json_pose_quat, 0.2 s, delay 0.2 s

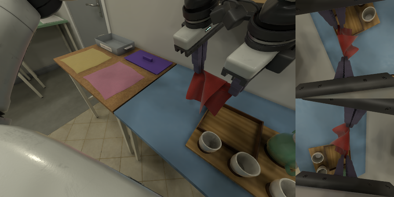R 459 -103 970, 36 -21 -91, 76 -49 42, 8. L 529 8 968, 35 -24 -91, -76 49 -42, 2. Base. Camera 142 32 1186, 62 27 -74, 41 -91 0
{"right": {"position": [0.459, -0.103, 0.970], "rotation": [0.186, 0.856, 0.470, 0.111], "gripper": 0.008}, "left": {"position": [0.529, 0.008, 0.968], "rotation": [0.098, -0.467, 0.858, -0.193], "gripper": 0.002}, "base": [0.000, 0.000, 0.000]}

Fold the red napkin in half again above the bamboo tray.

{"right": {"position": [0.500, -0.185, 0.966], "rotation": [0.206, 0.799, 0.545, 0.150], "gripper": 0.004}, "left": {"position": [0.548, -0.062, 0.965], "rotation": [0.137, -0.543, 0.800, -0.215], "gripper": 0.001}}
